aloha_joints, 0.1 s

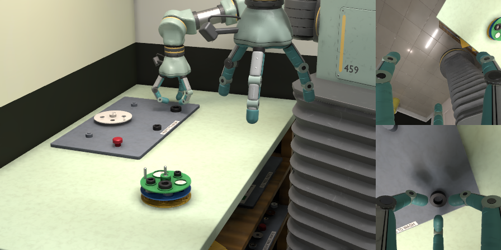R joints 95 131 -106 97 -123 93 -28, 33 -687 836, 0 0 -100, -83 56 0, 40, tips 0 -28 133, 24 14 132, -24 14 133. L joints 118 14 -99 77 -102 116 -66, 517 44 1122, 0 0 -100, 0 -100 0, 142, tips 0 82 147, 71 -41 147, -71 -41 147. Torso joints 336. Base. Camera 1269 656 1430, -65 -68 -34, -72 69 -1
[2.056, 0.250, -1.724, 1.353, -1.781, 2.021, -1.159, 1.00, 0.000, 0.082, 0.147, 0.071, -0.041, 0.147, -0.071, -0.041, 0.147, 1.657, 2.292, -1.850, 1.685, -2.140, 1.631, -0.490, 0.28, 0.000, -0.028, 0.133, 0.024, 0.014, 0.132, -0.024, 0.014, 0.133, 0.336, 0.000, 0.000, 0.000]

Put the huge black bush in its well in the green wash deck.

[2.056, 0.250, -1.724, 1.353, -1.781, 2.021, -1.159, 1.00, 0.000, 0.082, 0.147, 0.071, -0.041, 0.147, -0.071, -0.041, 0.147, 1.683, 2.289, -1.893, 1.672, -2.145, 1.602, -0.481, 0.28, 0.000, -0.028, 0.133, 0.024, 0.014, 0.132, -0.024, 0.014, 0.132, 0.336, 0.000, 0.000, 0.001]
